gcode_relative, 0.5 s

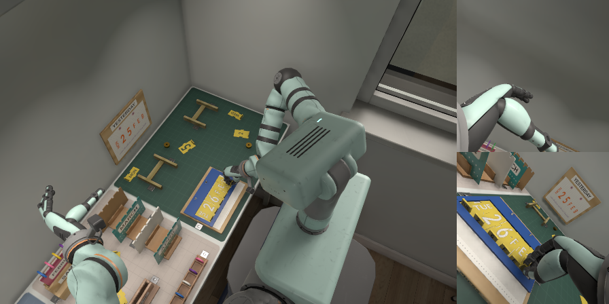R 323 -230 37, 2 1 -100, 100 5 2, 0, tips 12 33 104, 20 45 105, 5 44 105. L 452 202 587, 44 -85 -28, -89 -45 -1, 81, tips 13 10 103, 18 -89 104, 3 -89 105. Base. Camera 38 335 1196, 26 -49 -83, -88 -47 0

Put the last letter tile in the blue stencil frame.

T1 G91 G1 X-2.3 Y-0.5 Z-3.4 A0.0 B-2.4 C0.5 S0.1
